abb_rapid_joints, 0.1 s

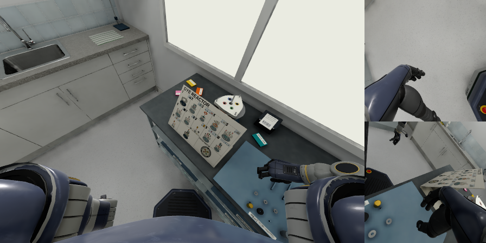R joints 107 99 -135 107 -39 43 67, 226 -366 959, 3 -1 -100, 36 93 0, 31, tips 14 24 124, 24 70 126, 6 70 125, -10 40 66, -22 39 60. L joints 96 17 -1 23 -6 -35 -33, 29 468 574, -38 -44 -81, -38 -73 57, 96, tips 15 12 123, 21 -106 124, 4 -106 125, -13 -107 122, -28 -104 102. Torso joints 698. Base. Camera 103 3 1549, 57 2 -82, 4 -100 0
T_ROB_R: MoveAbsJ [106.9,99.2,-135.3,106.9,-39.3,43.4,67.0], vmax, fine, tool0;
T_ROB_R: g_MoveTo 31.3;
T_ROB_R: Set_thumb [14.5,23.6,124.5];
T_ROB_R: Set_index [23.7,70.2,125.5];
T_ROB_R: Set_middle [6.1,69.6,125.2];
T_ROB_R: Set_ring [-10.0,40.3,66.0];
T_ROB_R: Set_little [-21.7,39.5,59.7];
T_ROB_L: MoveAbsJ [96.2,16.9,-0.5,23.1,-6.5,-34.8,-32.7], vmax, fine, tool0;
T_ROB_L: g_MoveTo 96.0;
T_ROB_L: Set_thumb [15.1,12.0,123.1];
T_ROB_L: Set_index [21.1,-105.7,124.2];
T_ROB_L: Set_middle [4.0,-106.2,125.3];
T_ROB_L: Set_ring [-12.5,-106.9,121.5];
T_ROB_L: Set_little [-28.1,-104.4,102.2];
Set_torso [698.5];
Set_base [0.0,0.0,0.0];

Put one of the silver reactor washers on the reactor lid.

T_ROB_R: MoveAbsJ [106.4,94.9,-143.6,102.1,-37.5,41.7,56.4], vmax, fine, tool0;
T_ROB_R: g_MoveTo 31.5;
T_ROB_R: Set_thumb [14.6,23.3,124.5];
T_ROB_R: Set_index [23.8,70.3,125.6];
T_ROB_R: Set_middle [5.8,69.7,124.9];
T_ROB_R: Set_ring [-9.8,40.3,65.7];
T_ROB_R: Set_little [-21.5,39.5,59.7];
T_ROB_L: MoveAbsJ [96.1,17.4,-0.6,21.8,-6.6,-34.1,-32.5], vmax, fine, tool0;
Set_torso [700.4];
